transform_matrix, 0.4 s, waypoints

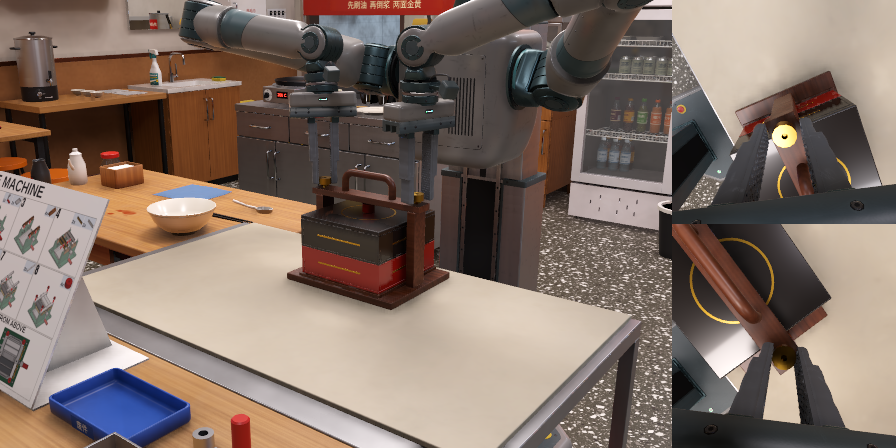R 473 -67 197, 12 13 -98, 71 -71 0, 25. L 473 151 196, 0 0 -100, 97 -26 0, 36. Base. Camera 1533 827 517, -74 -61 -29, -63 78 -1
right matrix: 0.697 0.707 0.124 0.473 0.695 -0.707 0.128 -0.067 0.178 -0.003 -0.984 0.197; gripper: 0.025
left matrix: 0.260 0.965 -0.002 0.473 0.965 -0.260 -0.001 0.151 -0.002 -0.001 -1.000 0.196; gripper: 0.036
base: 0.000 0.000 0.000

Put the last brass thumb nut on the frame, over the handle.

right matrix: 0.698 0.706 0.118 0.472 0.696 -0.708 0.118 -0.068 0.167 -0.001 -0.986 0.198; gripper: 0.036
left matrix: 0.259 0.966 0.002 0.474 0.966 -0.259 -0.006 0.150 -0.005 0.004 -1.000 0.197
